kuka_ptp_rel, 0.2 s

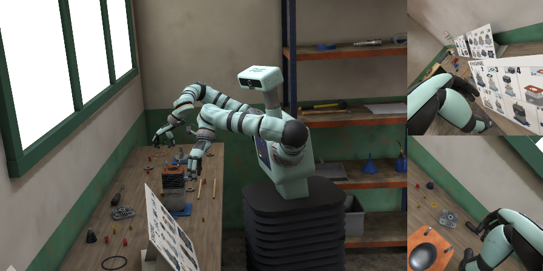R joints 120 60 -85 110 -129 97 -118, 512 -97 274, 1 7 -100, 98 -22 0, 21, tips 14 16 91, 13 63 92, 6 36 62. L joints 149 97 -119 115 -142 122 -125, 448 405 331, 8 2 -100, -49 -87 -6, 40, tips 13 -13 105, 18 -66 105, 4 -66 105. Torso joints 228. Base. Camera 626 1837 886, -14 -95 -28, -98 17 -7

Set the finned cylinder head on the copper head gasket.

R: PTP_REL {A1 0.07, A2 -0.07, A3 0.00, A4 0.02, A5 -0.01, A6 0.07, A7 0.04}
R: GRIP(20.4)
L: PTP_REL {A1 0.04, A2 0.14, A3 -0.02, A4 0.04, A5 -0.05, A6 0.01, A7 -0.08}
L: GRIP(40.2)
SET_base({forward -1.7, left 3.6, turn_left -4.10})
